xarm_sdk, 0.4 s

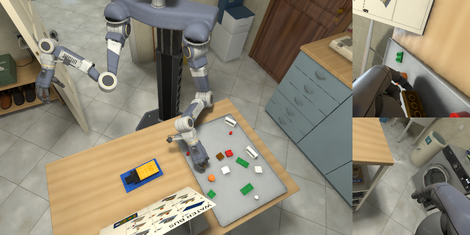R 470 -400 1041, 0 0 -100, 100 0 0, 96, tips 15 -12 123, 21 106 124, 4 106 125, -13 107 122, -28 104 102. L 473 416 884, -23 42 -87, -88 -48 0, 40, tips 15 -9 124, 15 -83 126, 7 -44 64, -10 -42 57, -22 -41 52. Base. Camera 912 404 1845, -55 -18 -82, -36 93 4
right.set_servo_cartesian([470.4, -400.0, 1041.2, -179.8, 0.1, 90.0])
right.set_gripper_position(850)
right.move_thumb(15.0, -12.0, 123.1)
right.move_index(21.1, 105.6, 124.2)
right.move_middle(4.0, 106.3, 125.3)
right.move_ring(-12.5, 106.7, 121.6)
right.move_little(-28.1, 104.4, 102.2)
left.set_servo_cartesian([473.2, 415.5, 884.5, 180.0, 29.0, -61.1])
left.set_gripper_position(353)
left.move_thumb(14.7, -9.1, 124.5)
left.move_index(15.4, -83.4, 125.5)
left.move_middle(6.6, -44.4, 64.3)
left.move_ring(-9.7, -41.6, 57.4)
left.move_little(-21.7, -40.8, 51.9)
base.move(0.0, 0.0, 0.0)

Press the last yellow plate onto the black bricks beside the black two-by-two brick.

right.set_servo_cartesian([470.4, -399.9, 1041.2, -179.8, 0.0, 90.0])
left.set_servo_cartesian([475.9, 410.2, 882.4, 179.9, 29.0, -61.2])
left.set_gripper_position(218)
left.move_thumb(15.6, -16.2, 124.3)
left.move_index(15.9, -76.0, 125.3)
left.move_middle(6.6, -44.5, 64.3)
left.move_ring(-9.8, -41.7, 57.1)
left.move_little(-21.2, -40.1, 52.5)
base.move(0.0, 0.1, 0.0)
